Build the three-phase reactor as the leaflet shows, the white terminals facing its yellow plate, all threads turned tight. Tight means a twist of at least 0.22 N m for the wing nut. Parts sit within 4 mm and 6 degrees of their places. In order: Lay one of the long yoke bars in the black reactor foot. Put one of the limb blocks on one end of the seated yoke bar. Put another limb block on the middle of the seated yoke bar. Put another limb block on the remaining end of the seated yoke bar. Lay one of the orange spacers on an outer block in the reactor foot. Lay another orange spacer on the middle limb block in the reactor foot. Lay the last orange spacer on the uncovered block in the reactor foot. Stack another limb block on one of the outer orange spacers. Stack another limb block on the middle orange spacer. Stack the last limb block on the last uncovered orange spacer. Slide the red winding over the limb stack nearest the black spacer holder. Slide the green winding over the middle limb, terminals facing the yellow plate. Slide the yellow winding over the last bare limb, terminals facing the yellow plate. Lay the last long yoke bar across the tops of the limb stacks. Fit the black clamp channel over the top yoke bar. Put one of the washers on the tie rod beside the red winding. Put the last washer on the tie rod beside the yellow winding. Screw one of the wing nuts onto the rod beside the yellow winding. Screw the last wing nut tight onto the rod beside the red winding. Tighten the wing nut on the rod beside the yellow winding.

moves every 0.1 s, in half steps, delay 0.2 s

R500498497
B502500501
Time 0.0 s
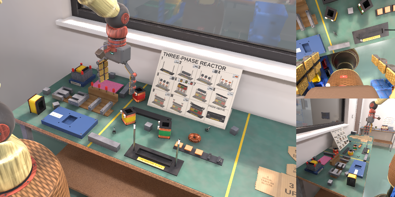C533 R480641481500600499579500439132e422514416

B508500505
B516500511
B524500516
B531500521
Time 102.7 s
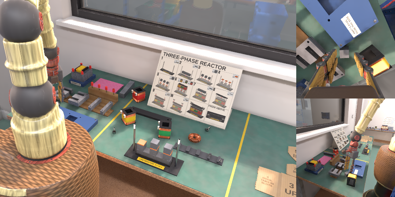C533 R398700543493599512414500449048e412542482

R500530500
hold
R499502496
R500496497
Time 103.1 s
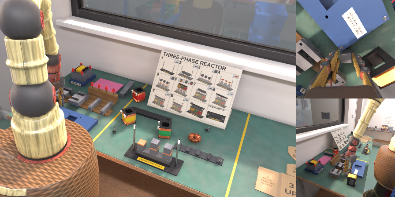C533 R398709545493599512414500449036e412548488

R500498497500500500464
R502496499
hold
hold
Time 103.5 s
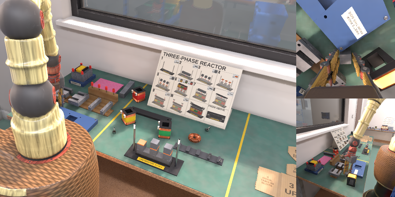C533 R398710545493599512414500449036e411548488

hold
hold
hold
hold
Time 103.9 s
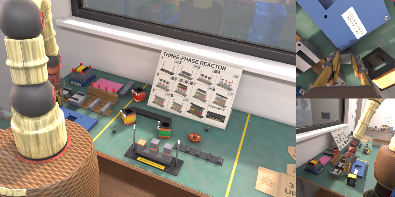C533 R398710545493599512414500449030e411548488

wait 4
R502496496
hold
hold
R503478495
R505460491500498500500
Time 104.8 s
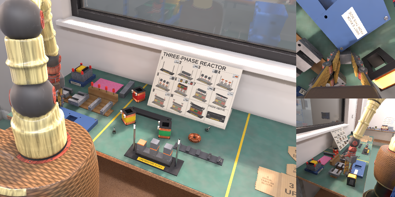C533 R398710545493599512414500449029e411548488

R516434482502496499500
R532418470500492500500
R560424450499490498500
R579438445499488498500
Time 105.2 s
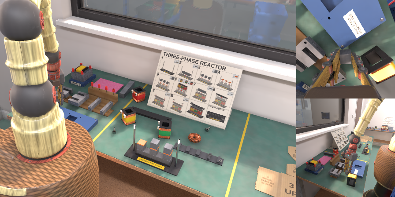C533 R399703544493599512415500447029e413543483

R590456439499488498500
R591462441499488498500
R592466435499486498500
R592466435499486498500
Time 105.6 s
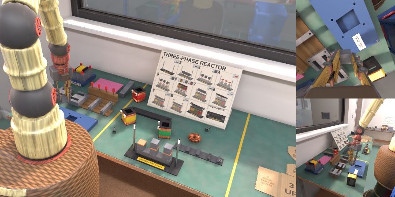C533 R414690533492599512419500441029e421533469

R592466435499488498500
R593464437499488498500
R596464437498488497500
R596466437498488497500
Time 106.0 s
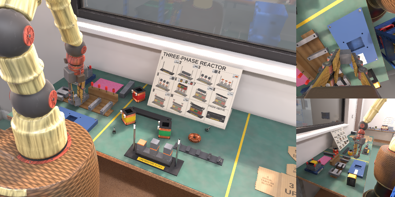C533 R432684520490599511425500434029e428528455

R594466436498488497500
R594466436499488498500
R594464436499488498500
R594464436498486497500
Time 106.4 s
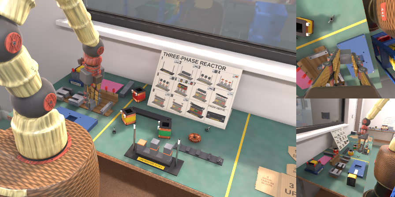C533 R451677507489599509431499427029e432525444

R593464437498486497500
R593466437498488497500
R594466436499488498500
R593466434499488498500
